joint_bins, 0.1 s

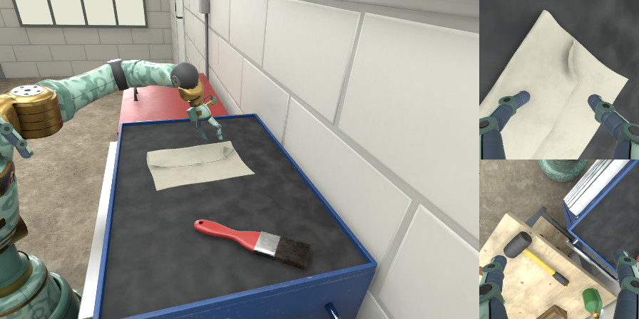R joints 147 19 -113 75 137 -102 -40, 383 -58 258, 0 0 -100, 0 100 0, 83, tips 0 -50 96, 0 49 97. L joints 89 104 -74 113 -96 80 1, 313 453 55, 36 15 -92, 93 -17 34, 47, tips 0 29 97, 0 -29 97. Torso joints 355. Camera 712 -141 425, -40 75 -52, 87 49 4

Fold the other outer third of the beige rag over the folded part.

128 128 128 128 128 128 128 255 128 128 128 128 128 128 125 125 126 125 122 124 137 146 128 128 128 128 128 128 128
